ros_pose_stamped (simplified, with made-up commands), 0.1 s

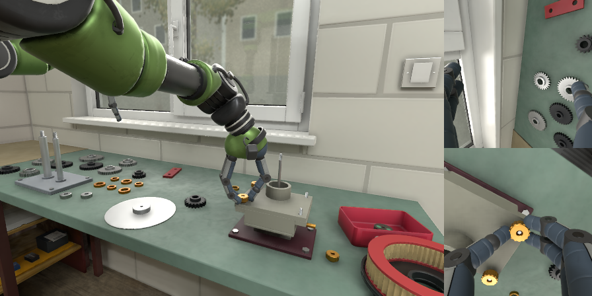R 351 -278 105, 0 0 -100, -54 84 0, 14, tips 0 -16 145, 12 15 146, -12 15 146. L 563 260 288, 69 1 -72, -72 1 -69, 126, tips 0 75 145, 12 -74 147, -12 -74 147. Base. Camera -121 -441 315, 89 41 -21, 42 -91 2
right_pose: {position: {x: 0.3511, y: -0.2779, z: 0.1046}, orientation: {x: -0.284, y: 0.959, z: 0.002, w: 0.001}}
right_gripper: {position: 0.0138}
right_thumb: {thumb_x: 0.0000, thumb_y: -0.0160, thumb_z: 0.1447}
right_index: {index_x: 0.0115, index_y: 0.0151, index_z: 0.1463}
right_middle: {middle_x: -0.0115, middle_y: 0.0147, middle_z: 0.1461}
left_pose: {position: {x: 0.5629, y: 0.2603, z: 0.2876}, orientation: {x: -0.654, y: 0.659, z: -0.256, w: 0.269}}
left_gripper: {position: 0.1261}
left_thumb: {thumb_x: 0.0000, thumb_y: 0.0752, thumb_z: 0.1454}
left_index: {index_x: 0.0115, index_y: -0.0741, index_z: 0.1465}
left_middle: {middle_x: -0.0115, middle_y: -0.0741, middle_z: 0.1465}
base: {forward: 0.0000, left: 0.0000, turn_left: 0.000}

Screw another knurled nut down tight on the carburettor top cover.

right_pose: {position: {x: 0.3532, y: -0.2766, z: 0.1050}, orientation: {x: -0.178, y: 0.984, z: 0.002, w: 0.001}}
right_gripper: {position: 0.0001}
right_thumb: {thumb_x: 0.0000, thumb_y: 0.0139, thumb_z: 0.1271}
right_index: {index_x: 0.0115, index_y: -0.0096, index_z: 0.1345}
right_middle: {middle_x: -0.0115, middle_y: -0.0081, middle_z: 0.1353}
left_pose: {position: {x: 0.5628, y: 0.2603, z: 0.2877}, orientation: {x: -0.654, y: 0.659, z: -0.256, w: 0.269}}
base: {forward: -0.0001, left: 0.0000, turn_left: 0.000}
